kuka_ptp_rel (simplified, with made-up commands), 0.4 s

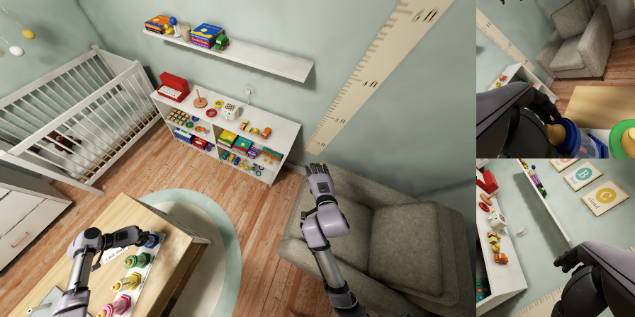R joints -25 12 128 -25 -43 16, 408 -369 1163, 42 -38 -82, 89 2 45, 96, tips 15 -12 123, 26 105 124, 5 106 125, -16 106 122, -40 102 103. L joints 0 38 71 78 -78 -100, 344 455 924, 2 0 -100, -19 98 0, 49, tips 16 -13 125, 23 -78 126, 5 -76 126, -11 -40 64, -27 -38 57. Torso joints 784. Base. Camera 224 -12 1800, 48 -9 -87, -19 -98 0

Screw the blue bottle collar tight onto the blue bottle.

L: PTP_REL {A1 14.03, A2 -9.45, A3 -13.36, A4 -25.69, A5 -22.91, A6 -38.42}
L: GRIP(34.2)
